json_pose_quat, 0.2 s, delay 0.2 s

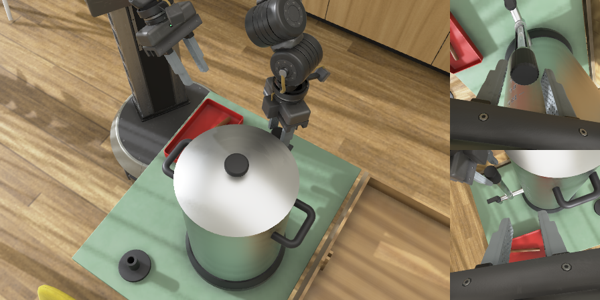R 556 -59 425, 53 22 -82, 38 -93 0, 34. L 676 75 283, 7 -11 -99, 99 -8 8, 44. Camera 1101 -245 1108, -46 21 -86, 44 90 -2
{"right": {"position": [0.556, -0.059, 0.425], "rotation": [0.057, -0.936, -0.185, -0.294], "gripper": 0.034}, "left": {"position": [0.676, 0.075, 0.283], "rotation": [0.067, 0.736, 0.674, -0.012], "gripper": 0.044}}

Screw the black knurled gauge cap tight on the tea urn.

{"right": {"position": [0.556, -0.059, 0.426]}, "left": {"position": [0.675, 0.075, 0.283], "rotation": [0.053, 0.375, 0.925, -0.040]}}
